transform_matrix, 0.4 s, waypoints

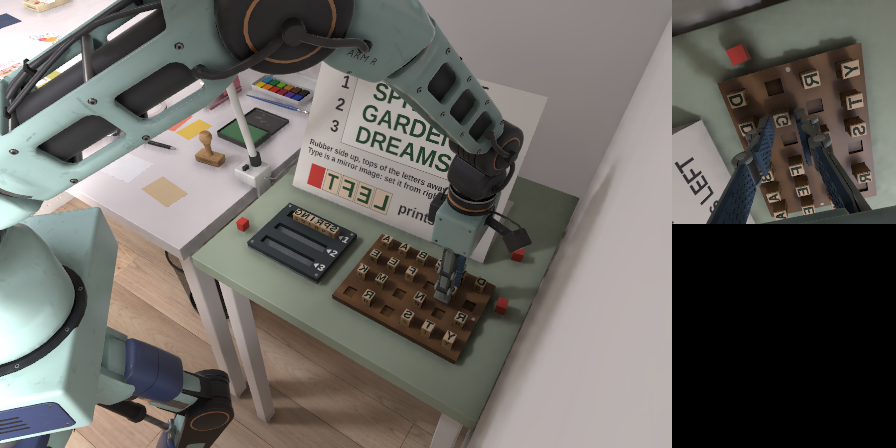R 594 74 44, 0 -1 -100, -71 -70 1, 28. Base. Camera 316 -364 673, 14 69 -71, 98 -21 -1
matrix: 0.701 -0.713 -0.002 0.594 -0.713 -0.701 -0.008 0.074 0.004 0.007 -1.000 0.044; gripper: 0.028
base: 0.000 0.000 0.000

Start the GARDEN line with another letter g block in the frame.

matrix: 0.700 -0.714 0.006 0.594 -0.714 -0.700 -0.005 0.074 0.008 -0.001 -1.000 0.041; gripper: 0.000
